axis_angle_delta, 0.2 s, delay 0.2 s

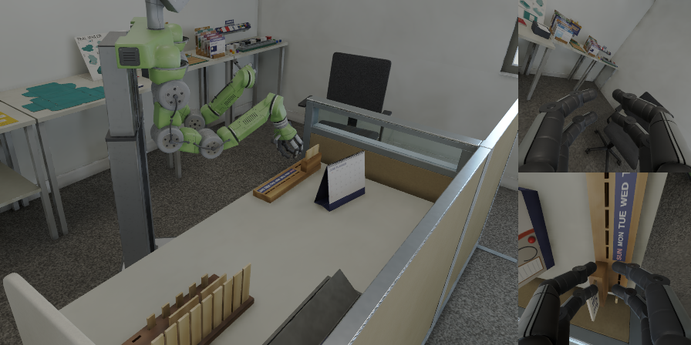R 578 -50 124, 40 4 -91, -67 69 -27, 20, tips 18 -18 146, 18 18 146, -18 18 146, -18 -18 146. L 422 483 332, 11 98 -15, 82 0 58, 20, tips 19 18 147, 18 -18 147, -18 -18 147, -18 18 147. Base. Camera 175 -1664 939, 14 86 -48, 99 -14 4

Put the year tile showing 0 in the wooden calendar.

right position: -4.2 -6.8 0.2; rotation: 0.98 0.20 0.01 0.5; thumb: 0.0 0.0 0.0; index: 0.0 0.0 0.0; middle: 0.0 0.0 0.0; ring: 0.0 0.0 0.0
left position: 0.0 0.0 0.0; gripper: 2.0; index: 0.0 0.0 0.0; middle: 0.0 -0.1 0.0; ring: 0.0 0.1 0.0
base: 0.0 0.0 0.0
